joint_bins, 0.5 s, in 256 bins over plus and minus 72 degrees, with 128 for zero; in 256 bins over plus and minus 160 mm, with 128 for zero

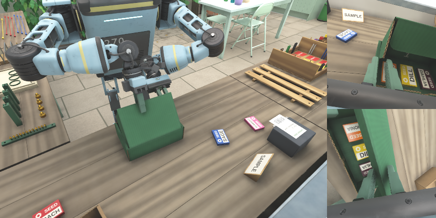R joints 107 24 -88 109 62 -88 -10, 510 -55 167, 40 3 -92, 92 7 40, 25. L joints 100 20 -117 128 3 -108 118, 454 75 116, 91 5 -40, 6 -100 1, 16. Torso joints 445. Base. Camera 1037 -188 634, -69 29 -66, 39 92 0

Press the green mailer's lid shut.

126 130 123 137 115 129 136 55 136 155 149 140 179 154 111 37 129 128 128 128
